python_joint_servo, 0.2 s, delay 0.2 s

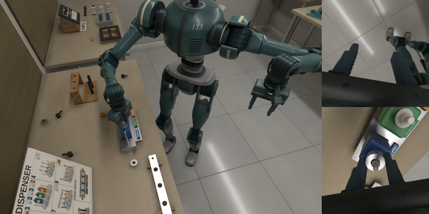R joints 57 22 -58 85 58 -103 142, 501 -111 958, 0 1 -100, -100 1 0, 32. L joints 122 105 -104 132 -84 108 -150, 258 410 1109, 0 -1 -100, 0 -100 1, 60. Torso joints 484. Base. Camera 883 329 1687, -57 -35 -74, -50 87 -2
right.servo_j([0.993, 0.386, -1.013, 1.492, 1.006, -1.799, 2.471])
right.gripper.move(0.032)
left.servo_j([2.136, 1.831, -1.820, 2.311, -1.462, 1.884, -2.622])
left.gripper.move(0.060)
torso.move(0.484)
base.move(0.000, 0.000, 0.000)

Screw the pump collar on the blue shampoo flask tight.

right.servo_j([0.966, 0.363, -0.967, 1.486, 0.964, -1.832, 2.741])
right.gripper.move(0.031)
